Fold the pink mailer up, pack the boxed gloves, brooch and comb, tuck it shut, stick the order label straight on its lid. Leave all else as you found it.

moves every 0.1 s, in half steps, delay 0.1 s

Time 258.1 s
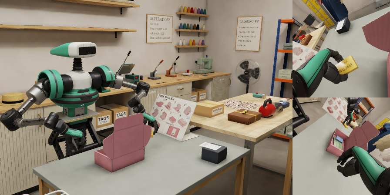C512 R412648604512599508581486557005t514536624i524557625m506556625r490541566l479539559e319617625 L506652688500600500400500505044t515484625i523425626m507425625r490457556l478458551e495598776

L427500428500510500500
L426500420500510500500e497528404
L428500418500508500500e493524402
L428500420500508500500e487522403
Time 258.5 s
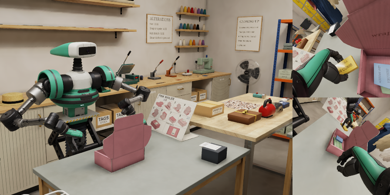C512 R412648603511599508581486557005t514536624i524557625m506556625r490541566l479539559e319617625 L491653674500600500401500512044t515484625i523425626m507425625r490457556l478458551e495605760

L427500422500510500500e479520405
L427498422500510500500e474516408
L428498420500510500500e468514409
L428500420500510500500e464510411
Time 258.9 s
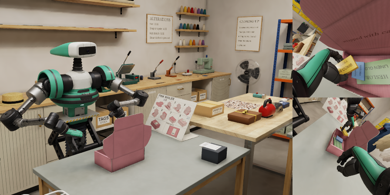C512 R412648603512599508581486557005t514536624i524557625m506556625r490541566l479539559e319617625 L476653657500600500402500519044t515484625i523425626m507425625r490457556l478458551e491609740

L428500420498508500500e458506413
L428498420498508500500e452502418
L433498428498508500500e451500426
L458498454498506500500
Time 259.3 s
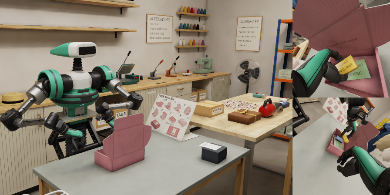C512 R412648603512599508581486557005t514536624i524557625m506556625r490541566l479539559e319617625 L461653640500600500403500525044t515484625i523425626m507425625r490457556l478458551e482610722

L484498483
hold
hold
hold
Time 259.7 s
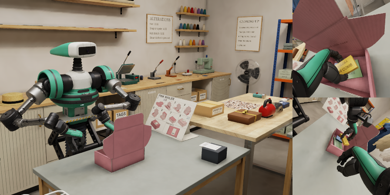C512 R412648603512599508581486557005t514536624i524557625m506556625r490541566l479539559e319617625 L457653636500600500404500526044t515484625i523425626m507425625r490457556l478458551e478610716

hold
L500536500
L500570500
L500582502
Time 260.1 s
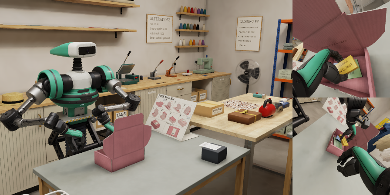C512 R412648603512599508581486557005t514536624i524557625m506556625r490541566l479539559e319617625 L457657636500600500404500526044t515484625i523425626m507425625r490457556l478458551e478611716

L500572502e490522505
L498560502e492516503
L498544502
L500524502
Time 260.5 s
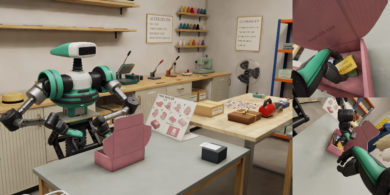C512 R412648603512599508581486557005t514536624i524557625m506556625r490541566l479539559e319617625 L457672636500600500404500526044t515484625i523425626m507425625r490457556l478458551e476616718

hold
hold
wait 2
Lt500488498i500507499m499506499
L500496500t500496500i500502500m500502500
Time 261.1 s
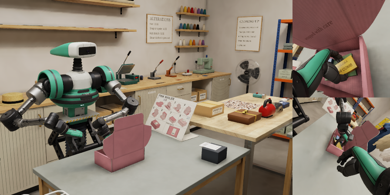C512 R412648603512599508581486557005t514536624i524557625m506556625r490541566l479539559e319617624 L457674636500600499404500526044t515484625i523425626m507425625r490457556l478458551e475617718

Lt500501500i500499500m500499500
L500496500t500501500i500499500
Lt500501500i500498500m500498500
L500494500t500502500i500497500m500498500
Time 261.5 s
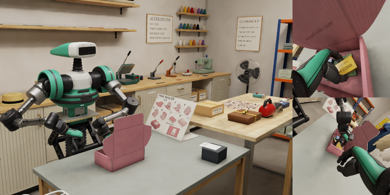C512 R412648603512599508581486557005t514536624i524557625m506556625r490541566l479539559e319617624 L457673636500600499404500526048t515486625i524423626m506423626r490457556l478458551e475617718

L500482500t500505500i500494500m500494500r500501501l500501501
L500464500t500507500i500491500m500492500r500501502l500500503
L500444500t500505500r500502506l500501504
L500430500t500502500i500497500r500501504l501502506
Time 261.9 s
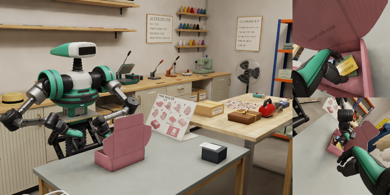C512 R412648603512599508581486557005t514536624i524557625m506556625r490541566l479539559e319617624 L457670636500600499404500526059t515491625i524417626m507417626r490458557l478458552e476616718

L500424500r500503504e511470489
L500428498r500502503l500500502e511468489
L500454498r500501503l500500502
L500484500
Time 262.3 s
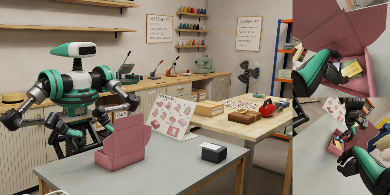C512 R412648603512599508581486557005t514536624i524557625m506556625r490541566l479539559e319617625 L457655636500600499404500526064t515493625i524414626m507414626r490461563l478460558e478611716

hold
Lr500499501l501501501
R505496506500506500500t501497500i500504500m500505500 L505498506498500500500t500498500m500503500r500499502
R529482528500524502500t501491500i500510500m500510500 L530492537485504507500t500493500i500506500m500509500
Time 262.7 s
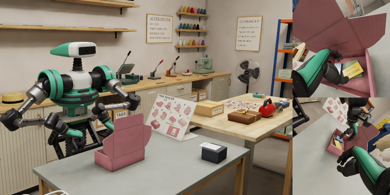C512 R412648603512599508581486557005t514536624i524557625m506556625r490541566l479539559e319617625 L457653636500600499404500526064t515493625i524414626m507414626r490461565l478461559e478610716

R557468551501546506500t500489500i500511500m500511500 L559484573469506515500t500489500i500510500m500512500
R574458568499556506500 L577480593459508518500t500489500i500510500m500513500
R577456571499558506500 L579480595459508518500t500490500i500511500m500506500e557484690
R575458570499560506500 L579480591459508518500t500492500i500507500m500505500e536466696
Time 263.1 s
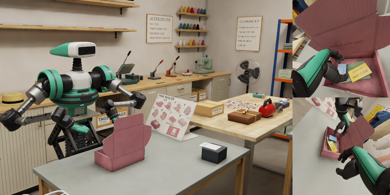C512 R422643611510599505594489533026t515526624i524568625m506567625r490541566l479539559e319617624 L467650647492598481405498530043t515483625i524423626m507427626r490460566l479461560e489611739

R574458566501560506500 L578480585458508520500t500497500i500506500e512448698
R574458564501560506500 L585482579456508520500t500499499i500503499m500503499e489432690
R576456563499560506500 L593480572454508520500t500498500m500500499e471416667
R576456565499560506500 L599482569452508520500t500498500
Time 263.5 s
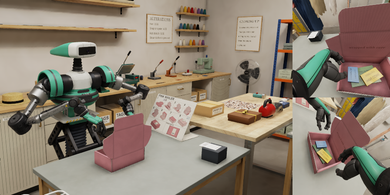C512 R437635625505600502599495491029t515525624i524568625m506568625r490541566l479539559e333622622 L483645664478586454407496537030t515477625i524431626m507432626r490460566l479461560e493601779

R572458564498556504500 L598482563452508520500
R558462547498546502500 L584486545459508518500
R543464528496532500500 L566488524469506513500
R536468517496526498500 L555492511475504512500
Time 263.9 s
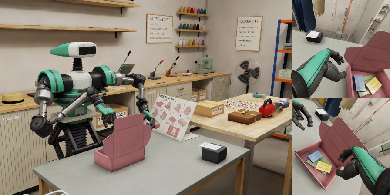C512 R451626638503600500588498453029t515525624i524568625m506568625r490541566l479539559e362625623 L502641675464563432411497545029t515475625i524432625m507431625r490460566l479461560e486587800

R529472513498520498500 L547494504477502510500
R521476506498512498500 L536494497482502506500e512488483
R514482499496506498500 L525496492490502503500e518482478
R510484497496504496500 L525494490492500503500e520478476
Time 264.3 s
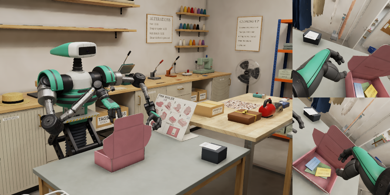C512 R458620640503600497580496441029t515525624i524568625m506568625r490541566l479539559e374622625 L510640676458549424412498548029t515475625i524432625m507431625r490460566l479461560e486585800

R508484495498504496500 L521498490494500503500e514486481
R508484495498504496500 L519498490494500503500e512494481
R510482497498504496500 L517500490494502503500
R510482497498504496500 L517498488492502503500
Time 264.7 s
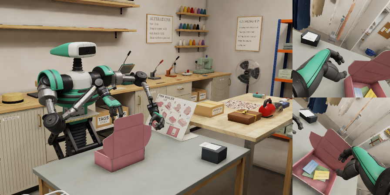C512 R460617639506600495578493438029t515525624i524568625m506568625r490541566l479539559e377621625 L515638674456544422412499548029t515475625i524432625m507431625r490460566l479461560e490582795

R510484497498504496500 L517498488494502503500
R510484495498504496500 L517498488494500503500
R510482495496504496500 L517498488494500503500
R523464488493508493500 L509498493494500503500
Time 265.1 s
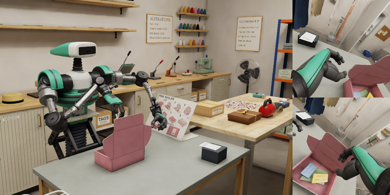C512 R462613638508599493576490436029t515525624i524568625m506568625r490541566l479539559e380619625 L518638671455539420413500549029t515475625i524432625m507431625r490460566l479461560e492582791

R542444480491512489500 L504498498
R559446466491512489500 L502500500500500500500
R568466456493508493500
R549486463 L500500500
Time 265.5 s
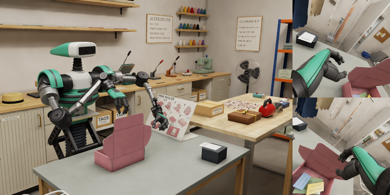C512 R470604634513598487571482432029t515525624i524568625m506568625r490541566l479539559e387613625 L520638670454537419413500550029t515475625i524432625m507431625r490460566l479461560e493582790

R520496482498500496500
hold
hold
hold
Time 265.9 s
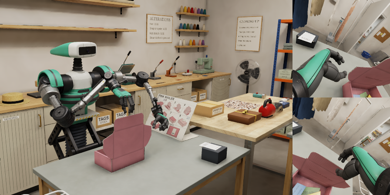C512 R477602629515598485569479431029t515525624i524568625m506568625r490541566l479539559e389611625 L520638670454537419413500550029t515475625i524432625m507431625r490460566l479461560e493582790

hold
R504518498500502500500t500503500i500496500m500497500
R508534497t500504500
R506538497500502500500i500496500m500496500
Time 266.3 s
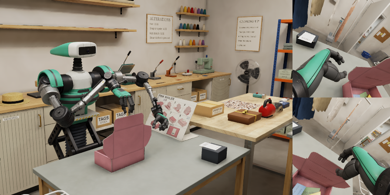C512 R477603629515598485569479431027t515525624i524568625m506568625r490541566l479539559e389611625 L520638670454537419413500550029t515475625i524432625m507431625r490460566l479461560e493582790

R502530500t500503500i500495500m500496500
R498520500t500503500
R498512500t500503500i500495500m500496500
R500506500t500503500i500495500m500496500
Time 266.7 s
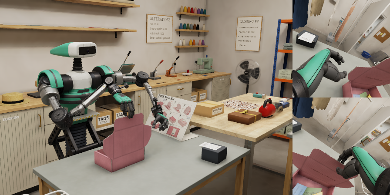C512 R478610629515598485568479430017t515530624i524561625m506563625r490541566l479539559e387614626 L520638670454537419413500550029t515475625i524432625m507431625r490460566l479461560e493582790

R500504500t500503500i500495500m500496500
Rt500503501i500495500m500496501
Rt500503501i500495500m500496501
R500502500t500504500i500494500m500495500
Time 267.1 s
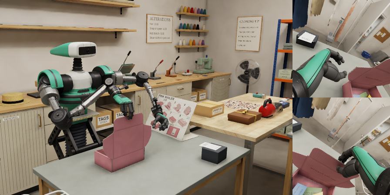C512 R478611629515598485568479430008t515533624i524556626m506558625r490541566l479539559e386615626 L520638670454537419413500550029t515475625i524432625m507431625r490460566l479461560e493582790

R498502502498500498500t500506500m500494500
R487504513489500491500t500506500
R474506526478500480500t500504499i499495499m500499499
R467514533467500467500t501512495i497491496m499496496r500500498l500500498e443530487
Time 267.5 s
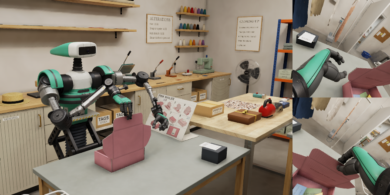C512 R477611629518597482568474431000t515537625i525552626m506552626r490541566l479539559e385616626 L520638670454537419413500550029t515475625i524432625m507431625r490460566l479461560e493582790

R467520531460500459500t502520491i496488495m499492494r500500497e432530486
R469528531454500454500t503523490l501500497e427532491
R470538529451500452500m500494498r500500497e428532499
R474550526451498452500r500500497l501500498e434528504
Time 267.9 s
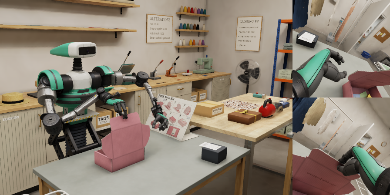C512 R471613635542580456555440442000t514537624i524550625m506551624r490541564l479539557e373622624 L520638670454537419413500550029t515475625i524432625m507431625r490460566l479461560e493582790

R480558522454498456500t504521492m500493497l500500498e446524507
R485564515454498458500m499493496r500500497l500500498e465522511
R493564511458500460500e483520514
R500562504463500467500t503521492r499500497l500501498
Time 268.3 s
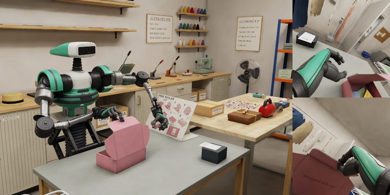C512 R467621639563543435529410468000t515538624i523550625m506551624r491540560l479539554e362627625 L519637670454537419413500550029t515475625i524432625m507431625r490460566l479461560e493582790

R506554499469498473500
R508548495476498478500
R509540493480498484500t503522491m500495498r500501499l500501499
R509532493489500491500
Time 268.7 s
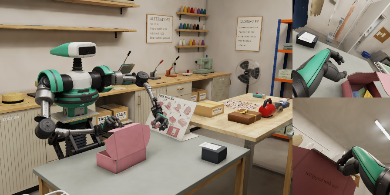C512 R467629639570512429508401491000t515536625i523550625m505551624r490540558l479540552e363630628 L520638670454537419413500550029t515475625i524432625m507431625r490460566l479461560e493582790

R510524495496500498500
R508520495m500493497r500501499l500501499
R506516497
hold
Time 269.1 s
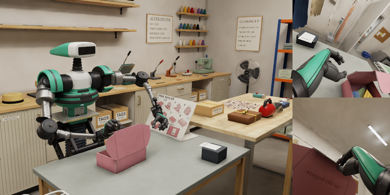C512 R468631638570502429501400497000t516536625i524551626m506552625r490541557l478541551e365631629 L519637670454537419413500550029t515475625i524432625m507431625r490460566l479461560e493582790

Rt501523491i497488495r500501499
R504512500t501517493i498492497m499494497
R500500502507500511500t500506498i499497499m500498499
R499486506514500519500t500499500i500501500m500501500r500499501
R497470506522502524500t500499500i500502500m500502500
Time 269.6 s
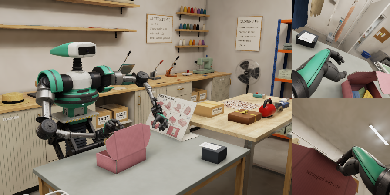C512 R467631639570506429504400495002t516536625i524552626m506552625r490543556l478542551e364631629 L520638670454537419413500550029t515475625i524432625m507431625r490460566l479461560e493582790

R496460504527502528500t500499500i500502501m500503500e487488485
R500454500529500530500t500498500i500504501m500503500e492484483
R502452500529500530500t500495499i501508500m500506500r500500501l500499501
R495456507524500524500t500490500i501515498m500511501r500500503
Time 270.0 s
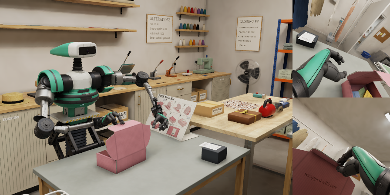C512 R467623639566533432523406476007t516533625i524554627m506556624r490541557l478542551e361629626 L520638670454537419413500550029t515475625i524432625m507431625r490460566l479461560e493582790

R484456518518500516500t500491500i499515496m500512501r500499503l501498505
R470458529511500511500t500495500i499515497r500499507l501499504
R465460535507500507500t500499500i500505501l501498504e506500501
R474476524i500499502l501499503
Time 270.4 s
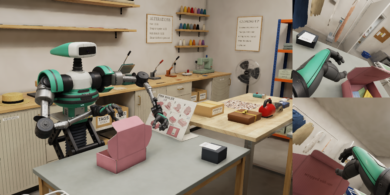C512 R463615644561549438534413465031t515524624i523572623m506568625r490540563l479540555e362628626 L520638670454537419413500550029t515475625i524432625m507431625r490460566l479461560e493582790

R491490509r500500502
R500500500500500500500i500497500l500500502
hold
hold
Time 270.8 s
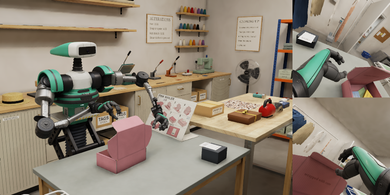C512 R461613646561550438535413465029t516525625i523569625m506569625r490540566l479539558e362628626 L520638670454537419413500550029t515475625i524432625m507431625r490460566l479461560e493582790

Rl500500501
R491502485511498493500 L498498500
R478508456534494479500 L496500496
R466514435549492467500 L493500495500498500500
R459516427555490463500e393470474 L491500493500496500500
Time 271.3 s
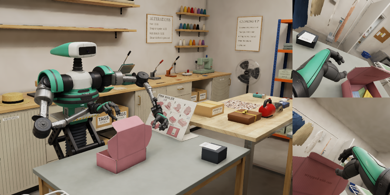C512 R459614642565552445530415456029t516525625i524569625m506569625r490540566l479539559e356628624 L520638670454537419413500550029t515475625i524432625m507431625r490460566l479461560e493582790

R459516427555490463500e393456476 L493498493
R461518429555490465500 L493498495500498500500
R463518429555490465500 L495498494500498500500
R463520429555490465500 L495502494500496500500
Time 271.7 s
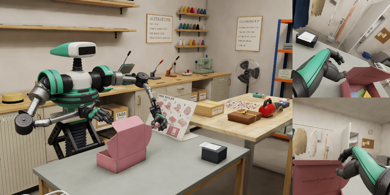C512 R451618628582549470514433427029t515525625i524569625m506569625r490540566l479539559e334619620 L518637668456537419412500548029t515475625i524432625m507431625r490460566l479461560e492584790

R463522425554488471500 L493500493
R464528419549482484500 L493500495500498500500
R468534411546474496500 L493498495500496500500
R469540406543470504500 L493500495
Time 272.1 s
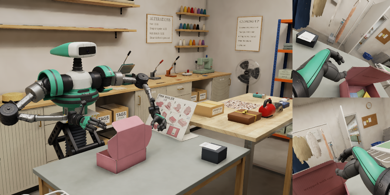C512 R445622613592538496511462408029t515525625i524569625m506569625r490540566l479539559e316605619 L517638667457537418411500546029t515475625i524432625m507431625r490460566l479461560e492586790

R471542404539466509500 L495500494500498500500
R477544404537464511500 L495498492500496500500
R496544414529464511500 L493500493
R522542434519466506500 L493500495500498500500
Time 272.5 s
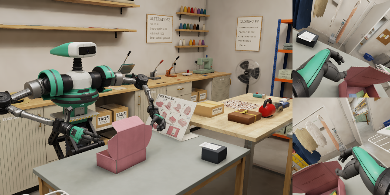C512 R439631595588538529535490407029t515525625i524569625m506569625r490540566l479539559e309592619 L516637666459537417410500544029t515475625i524432625m507431625r490460566l479461560e492587791

R547534462510470503500e567526468 L497500494500498498500
R562528498504476502500e571512467 L497500494500496500500
R560514521498484502500 L496500496
R536506521
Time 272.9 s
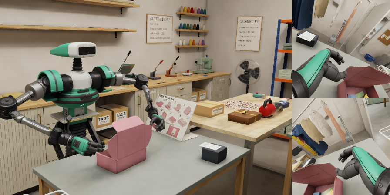C512 R447638587578536551555500416029t515525625i524569625m506569625r490540566l479539559e321597613 L514638664460537416410500543029t515475625i524432625m507431625r490460566l479461560e492587790

hold
L498500500
hold
R504500504t500505500i500496500m500495500 L495500494t500495500i500503501m500504501
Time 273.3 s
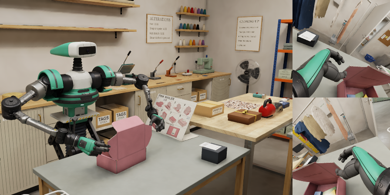C512 R451639590576538553557500418029t515525625i524569625m506569625r490540566l479539559e325597612 L514638664461537416409500542029t515475625i524432625m507431625r490460566l479461560e492587790

R520500516 L484500483500498500500
R528500526500498498500t499505500i500495500m500494500 L474500476t500495500i500505500m500505500
R524500524t499505500i500495500m500494500 L476500476t500495500i500507500m500506500
R516500519t500504500i500495500m500494500 L484500483t500495500i500507500m500506500
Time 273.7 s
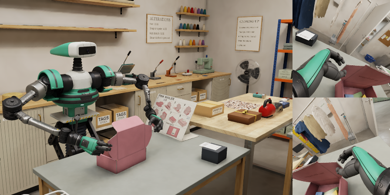C512 R455639593576537553558500418020t515529625i524564625m506564626r490540566l479539559e327598611 L511638661461537415409500542020t515470625i524435626m507435626r490460566l479461560e493586787

R509498511t500505500i500495500m500494500 L491498489t500495500i500506500m500506500
R505500508t500505500i500495500m500494500 L495498494t500495500i500507500m500506500
R504500504t500505500i500495500m500494500e507488493 L496500496t500495500i500507500m500506500
Rt500505500i500495500m500494500e505488493 Lt500495500i500506500m500506500
